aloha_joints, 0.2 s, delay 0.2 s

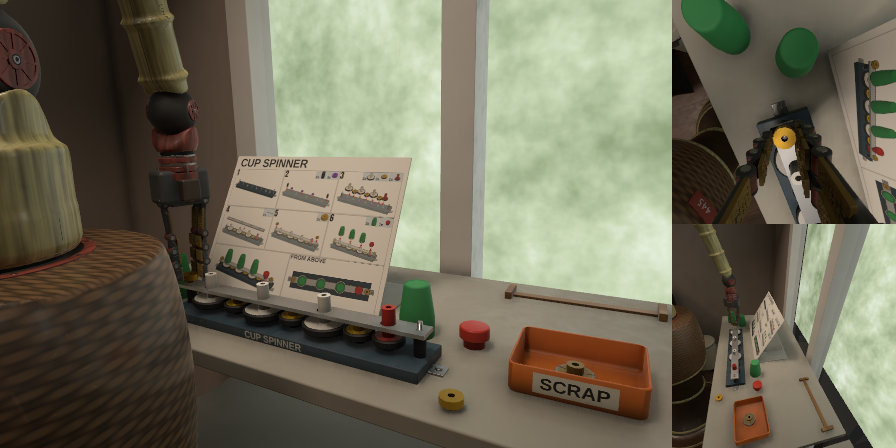R joints -8 3 45 113 0 19 127, 407 55 86, -1 0 -100, 87 -49 -1, 27. Torso joints 253. Camera -302 -488 338, 92 33 -21, 33 -94 -4
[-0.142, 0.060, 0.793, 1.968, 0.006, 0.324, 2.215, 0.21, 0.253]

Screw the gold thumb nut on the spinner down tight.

[-0.138, 0.063, 0.791, 1.968, 0.011, 0.323, 2.623, 0.32, 0.253]
